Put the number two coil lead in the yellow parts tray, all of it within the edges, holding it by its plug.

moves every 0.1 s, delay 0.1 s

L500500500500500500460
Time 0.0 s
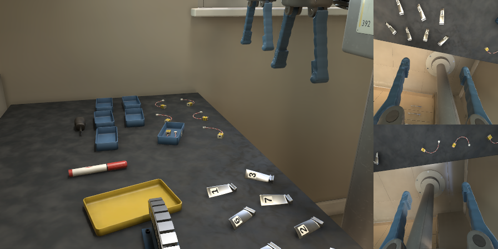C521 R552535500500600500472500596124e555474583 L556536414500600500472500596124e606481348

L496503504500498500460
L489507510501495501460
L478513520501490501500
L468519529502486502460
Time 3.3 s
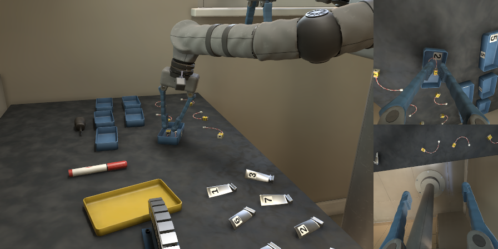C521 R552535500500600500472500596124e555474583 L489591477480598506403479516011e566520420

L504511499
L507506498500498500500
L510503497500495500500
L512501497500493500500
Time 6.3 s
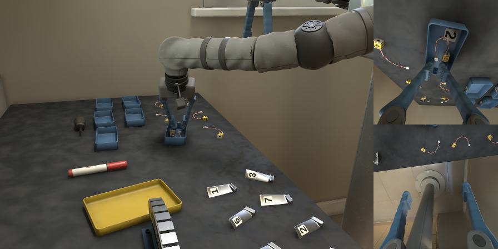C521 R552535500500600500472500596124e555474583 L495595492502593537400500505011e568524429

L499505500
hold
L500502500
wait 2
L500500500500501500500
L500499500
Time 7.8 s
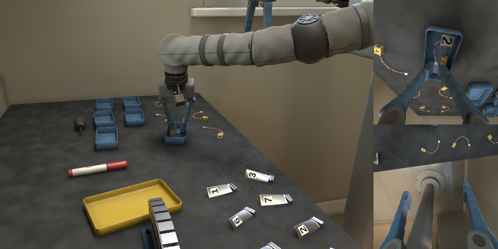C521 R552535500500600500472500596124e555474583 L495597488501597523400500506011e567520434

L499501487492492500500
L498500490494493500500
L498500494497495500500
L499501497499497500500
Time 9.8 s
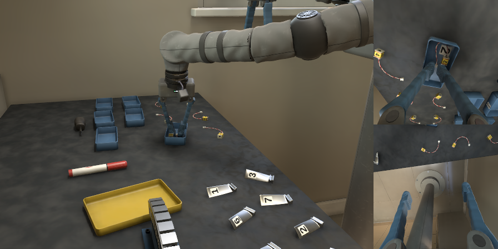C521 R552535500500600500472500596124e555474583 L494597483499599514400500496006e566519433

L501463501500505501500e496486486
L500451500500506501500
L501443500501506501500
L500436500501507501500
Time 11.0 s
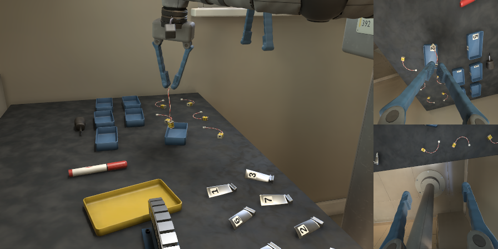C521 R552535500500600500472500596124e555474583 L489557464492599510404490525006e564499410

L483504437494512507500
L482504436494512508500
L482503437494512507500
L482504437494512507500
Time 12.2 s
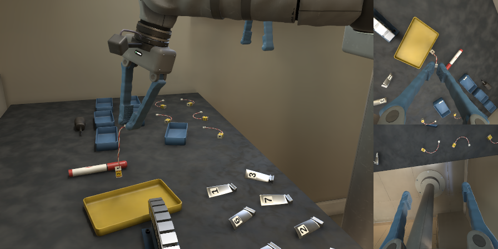C521 R552535499500600500472500596124e555474583 L471561401469595501428476565006e573501383

L489502461497507505500
L492502472497505504500
L494501480
L497501489498502502500
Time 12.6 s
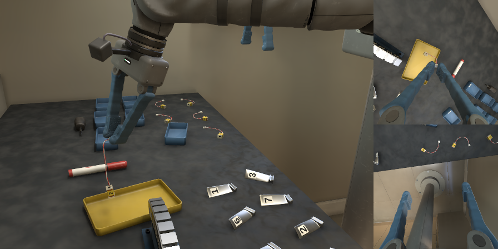C521 R552535500500600500472500596124e555474583 L467562389464593500435475572006e574501382

hold
hold
hold
hold
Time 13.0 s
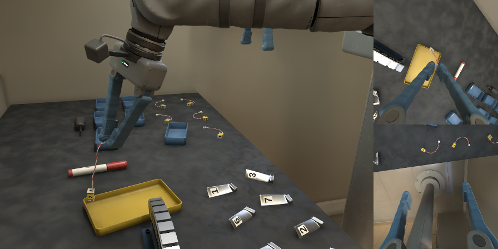C521 R552535500500600500472500596124e555474583 L467562387463593499436475573006e574501381

hold
hold
hold
hold
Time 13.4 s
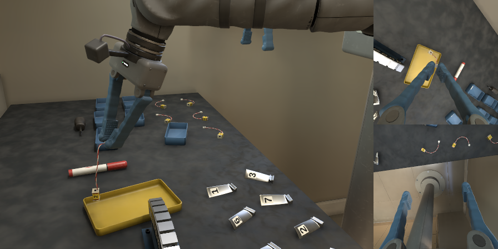C521 R552535500500600500472500596124e555474583 L467562387463593499436475573006e574502381

hold
hold
hold
hold
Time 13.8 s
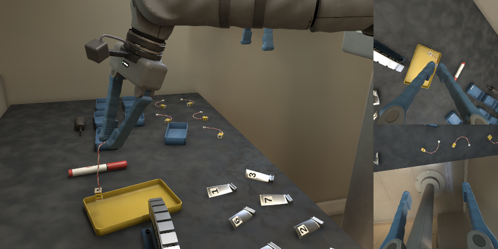C521 R552535500500600500472500596124e555474583 L467562387463593499436475573006e574502381

hold
hold
hold
hold
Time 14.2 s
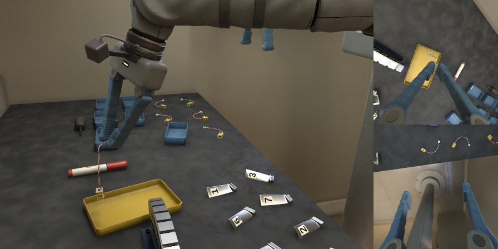C521 R552535500500600500472500596124e555474583 L467562387463593499436475573006e574502381

L500506500501501498500
L501512501501502497500
L502522501500503495500
L504528503500504494500
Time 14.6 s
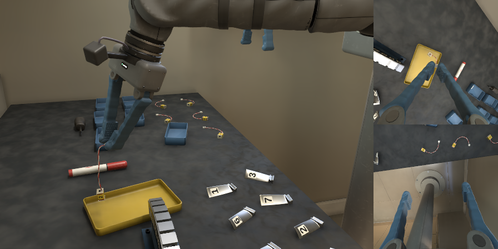C521 R552535500500600500472500596124e555474583 L467564387465594501437476574006e573502384

L510530507500505492500
L518527511500505492500
L526523514500506492500
L530520515500506492500
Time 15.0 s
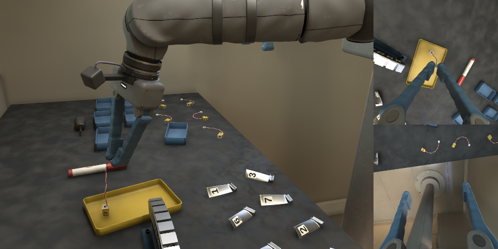C521 R552535500500600500472500596124e555474583 L471574389473596502439481577006e572506386

L529522515500506491500
L527525514500506491500
L525528513500506491500
L524529512501505491500
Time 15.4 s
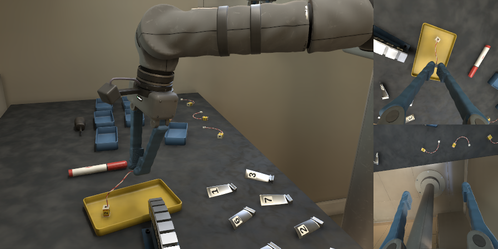C521 R552535500500600500472500596124e555474583 L479580394481598503443487581006e574508383

L520529511501505491500
L516529509500505492500
L511526505500504494500
L506521503
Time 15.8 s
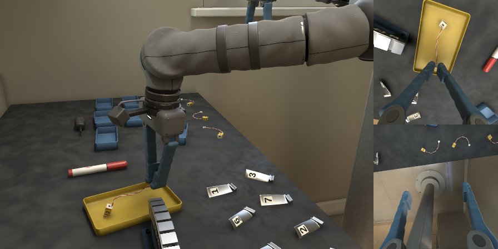C521 R552535500500600500472500596124e555474583 L487591398492600504447492585006e573512386

L503515502500501498500
L502511501
L501506500
hold
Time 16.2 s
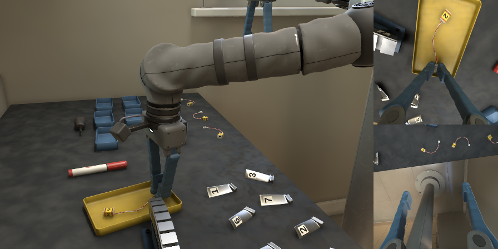C521 R552535500500600500472500596124e555474583 L488596398495600504448494585006e573515388

hold
hold
L500500500500500500512
hold
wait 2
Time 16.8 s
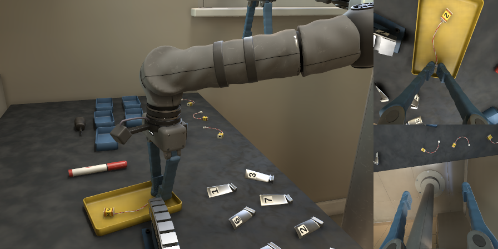C521 R552535500500600500472500596124e555474583 L488597398495600504448494585006e573515388

hold
hold
L500498500
L500491500
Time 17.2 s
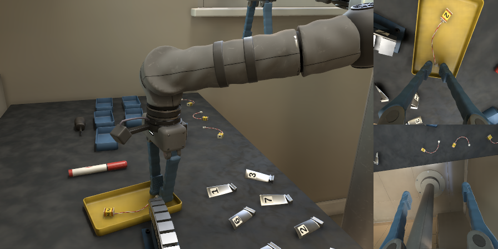C521 R552535500500600500472500596124e555474583 L488597398495600504448494585018e573515388

L500482500500500500540
L500468500500500500540e503487489
L500458500500500500526
L500453500
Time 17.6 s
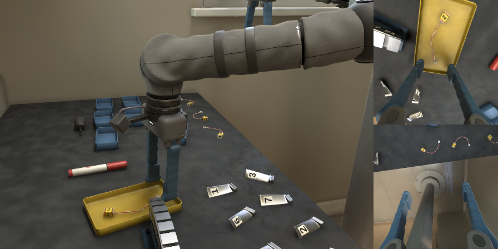C521 R552535500500600500472500596124e555474583 L488588398495600504448494585060e574511385

L500454500
L501462500
L500469500
L500481500
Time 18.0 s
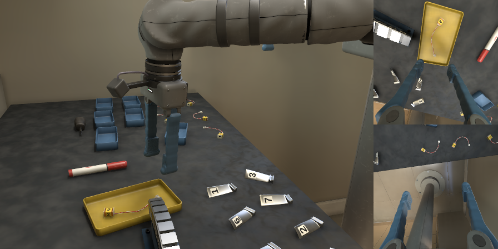C521 R552535500500600500472500596124e555474583 L488574398495600504448494585060e574503382

L500490500
hold
hold
hold
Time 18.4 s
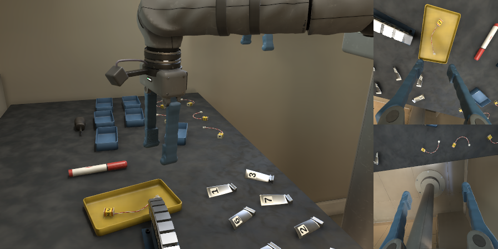C521 R552535500500600500472500596124e555474583 L488572398495600504448494585060e574502382

hold
hold
hold
hold
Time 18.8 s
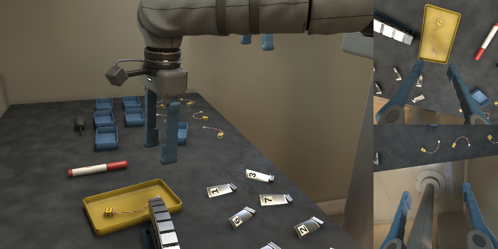C521 R552535500500600500472500596124e555474583 L488572398495600504448494585060e574502382

hold
hold
hold
hold
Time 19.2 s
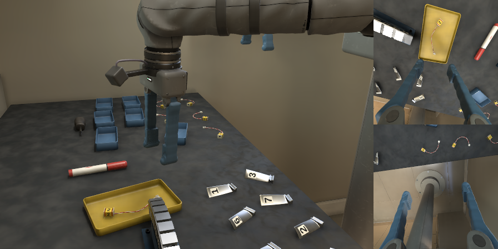C521 R552535500500600500472500596124e555474583 L488572398495600504448494585060e574502382

done
